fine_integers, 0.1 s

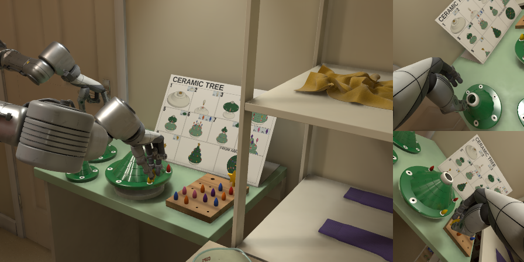R 615 -276 113, 19 -13 -97, 82 56 9, 4, tips 17 40 135, 26 62 135, 7 59 136, -11 47 61. L 626 146 151, 0 0 -100, -100 -1 0, 43, tips 14 -21 134, 26 -80 136, 7 -80 135, -11 -43 71. Base. Camera 86 -1229 655, 54 76 -36, 82 -57 2
61535,-27558,11324,13683,25670,-343,379,1682,4037,13460,2584,6159,13548,720,5913,13579,-1090,4667,6108,62586,14624,15134,-22263,22146,60,4259,1375,-2117,13398,2564,-8002,13562,690,-7989,13511,-1074,-4347,7090,0,0,0

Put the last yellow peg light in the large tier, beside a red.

59249,-23238,12324,11890,26642,-137,0,1680,5027,13174,2459,5586,13365,696,5538,13428,-1088,4687,6014,62621,14635,15161,-22259,22140,50,4290,1344,-2121,13391,2586,-8057,13488,691,-7979,13511,-1070,-4396,7116,-4,6,0
